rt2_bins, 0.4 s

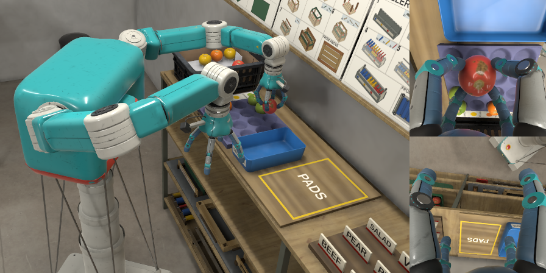R 450 -178 285, 0 0 -100, 0 100 0, 126, tips 0 -73 123, 72 0 123, 0 72 123, -72 0 123. L 538 319 168, 3 2 -100, -13 -99 -3, 49, tips 0 32 123, 30 0 123, 0 -30 123, -28 0 123. Base. Camera 640 -1132 1011, -18 80 -57, 97 25 4

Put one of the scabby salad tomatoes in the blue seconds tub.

0 128 128 128 128 128 128 0 128 128 128 128 128 128 128 128 128 128 128 128 170 90 87 131 125 127 186 128 128 128 128 127 128 128 128 128 128 127 128 128 128 128
